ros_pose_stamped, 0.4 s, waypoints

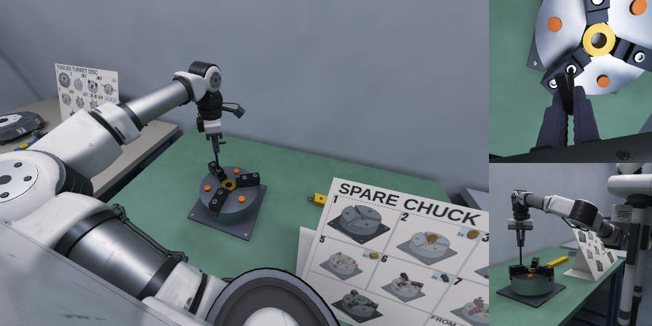R 624 276 260, 0 0 -100, -84 -54 0, 8. Base. Camera 247 29 613, 67 25 -70, 35 -94 0
pose: {position: {x: 0.6242, y: 0.2759, z: 0.2595}, orientation: {x: -0.877, y: 0.480, z: 0.000, w: 0.000}}
gripper: {position: 0.0077}
base: {forward: 0.0000, left: 0.0000, turn_left: 0.000}

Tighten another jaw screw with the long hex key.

pose: {position: {x: 0.6234, y: 0.2758, z: 0.2550}, orientation: {x: -0.877, y: 0.480, z: 0.000, w: 0.000}}
gripper: {position: 0.0000}
